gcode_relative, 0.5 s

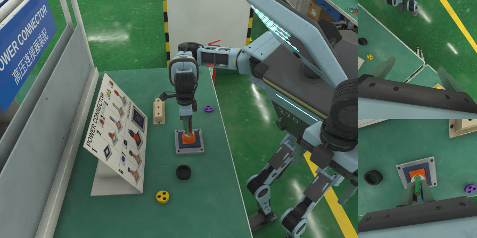R 412 -303 107, 0 0 -100, -50 -87 0, 22. L 431 256 375, 0 0 -100, 0 100 0, 110. Base. Camera 882 422 898, -39 -64 -66, -84 54 -3

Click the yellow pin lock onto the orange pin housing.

T1 G91 G1 X34.7 Y26.1 Z61.6 A0.1 B-0.3 C-9.9 S70.4
